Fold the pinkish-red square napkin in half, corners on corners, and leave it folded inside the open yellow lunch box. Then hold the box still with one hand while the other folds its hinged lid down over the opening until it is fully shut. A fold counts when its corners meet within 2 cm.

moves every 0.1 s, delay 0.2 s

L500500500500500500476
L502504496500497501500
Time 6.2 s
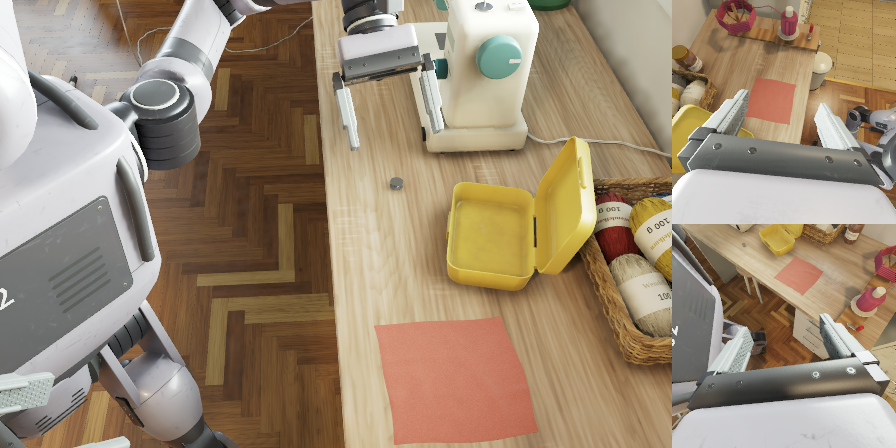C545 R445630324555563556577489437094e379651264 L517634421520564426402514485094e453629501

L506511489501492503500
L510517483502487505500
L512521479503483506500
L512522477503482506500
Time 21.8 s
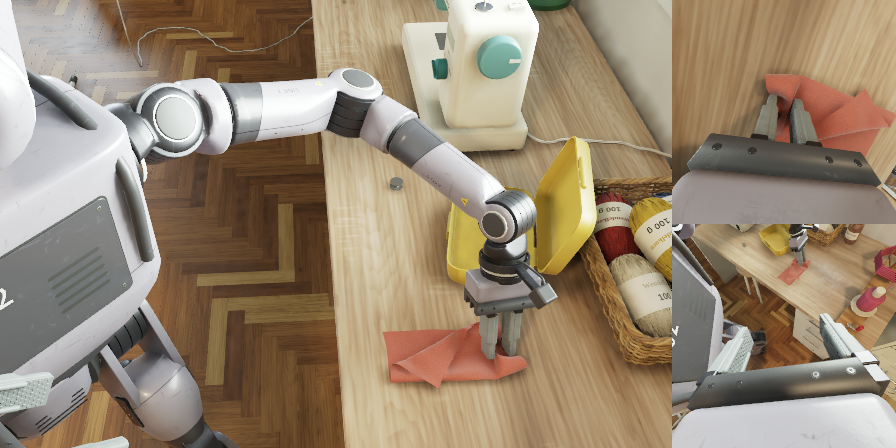C545 R445629324555562556577489437094e379651264 L557717398503594465402496479014e503653466

L494507500501501501500
hold
L497507501
hold
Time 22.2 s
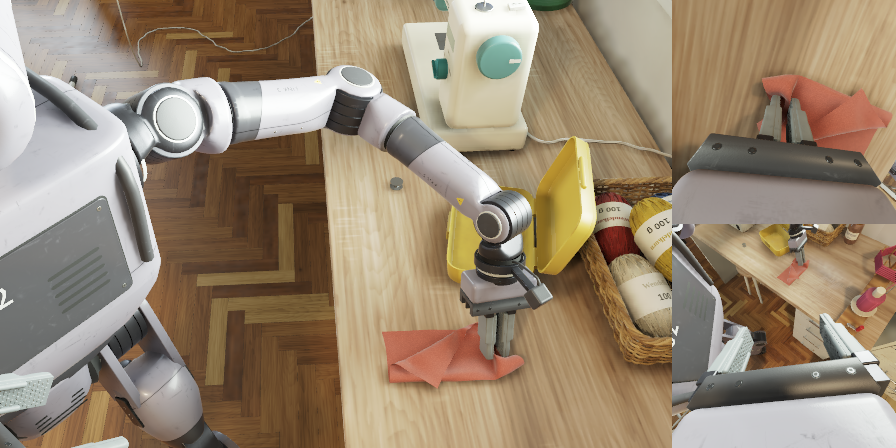C545 R445629324555562556577489437094e379651264 L556717398504594465402496479013e503653467

L497507501501500501497
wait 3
L498507501501501501497
hold
L499507501501500500497
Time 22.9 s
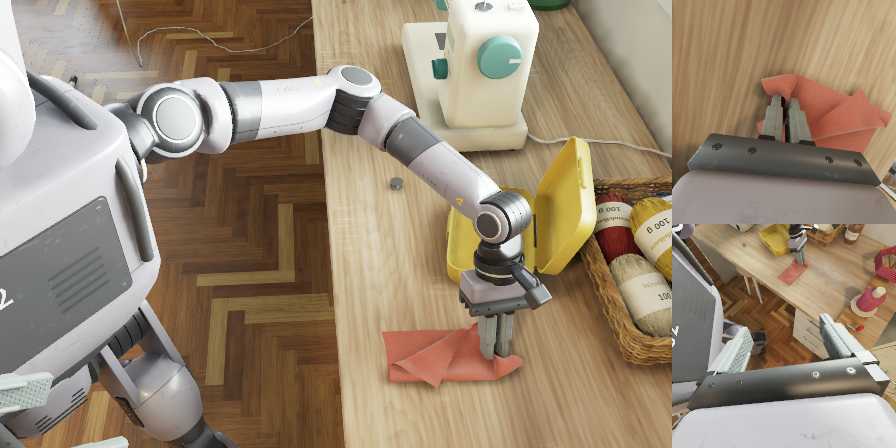C545 R445629324555562556577489437094e379651264 L556717398504594465402496479011e503653467

hold
hold
hold
hold
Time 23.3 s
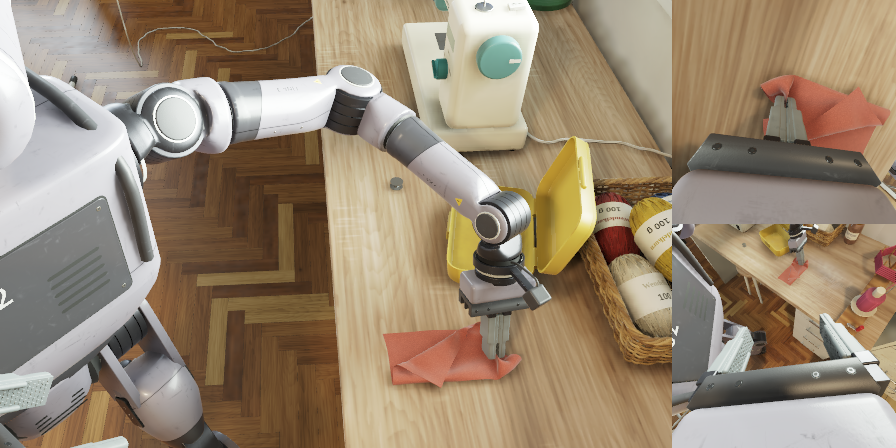C545 R444629324555562556577489437094e379651264 L556717398504594465402496479003e503653467

L499491501500500501507
L499474501
L500456500
L500445501
L500443502501497500500
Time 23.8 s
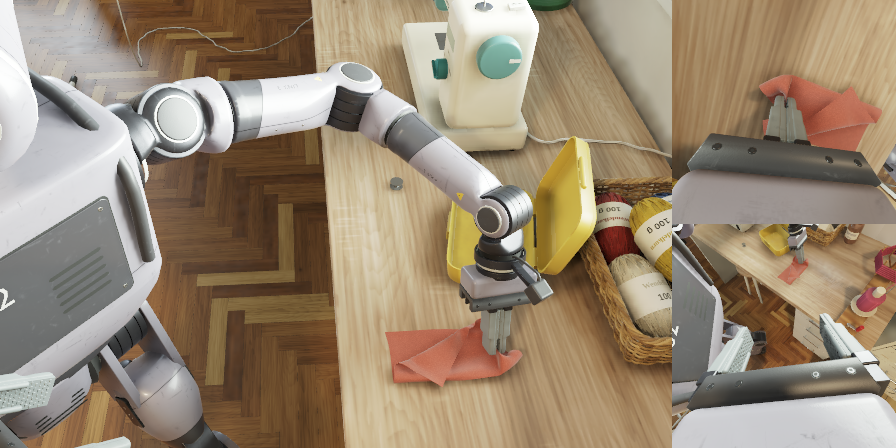C545 R445630324555563556577489437094e379651264 L556712398503594465402496479004e503651468

L501446504501493500500
L502454508500488500500
L502466511500484500500
L503477512500481500500
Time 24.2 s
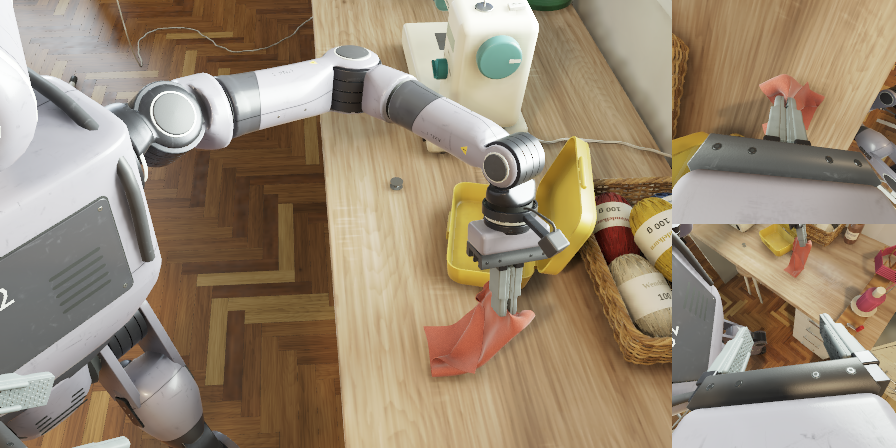C545 R445629324555563556577489437094e379651264 L556689399505594466403496474004e503645470

L503482512500480499500
L503487513501480499500
L502490513501480499500
L502492513500480499500
